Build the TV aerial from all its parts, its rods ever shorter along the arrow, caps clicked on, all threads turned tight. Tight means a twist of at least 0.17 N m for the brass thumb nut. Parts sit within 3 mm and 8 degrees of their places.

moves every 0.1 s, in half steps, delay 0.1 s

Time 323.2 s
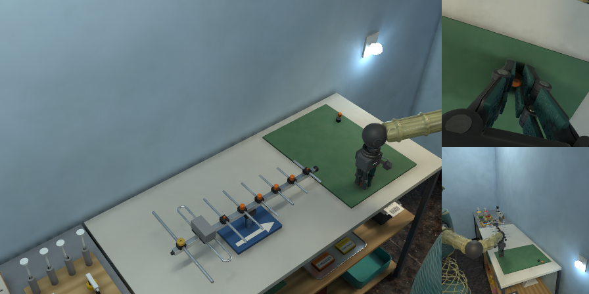C542 R634856587500600500421500439012e751770589

hold
R498482499
R494462498
R479446492
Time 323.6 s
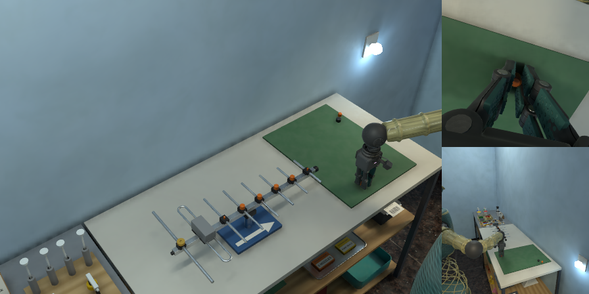C542 R633853588500600500421500439012e751769589

R462442487e471482512
R442440485e448480520
R428440481
R423440479
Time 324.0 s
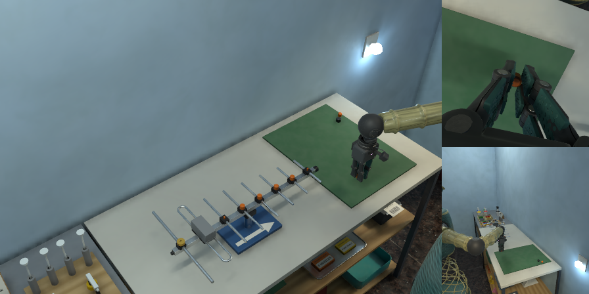C542 R624840585500600500421500439012e741764593

R423440478
R423440478499500502500
R423442479
R420444481e422468511
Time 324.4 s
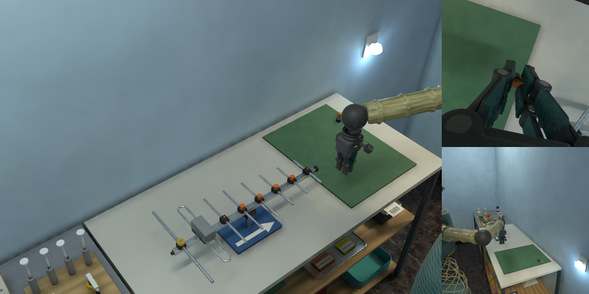C542 R607827580500600500421500439012e724755596

R421446479
R421450477
R423456478
R437472482
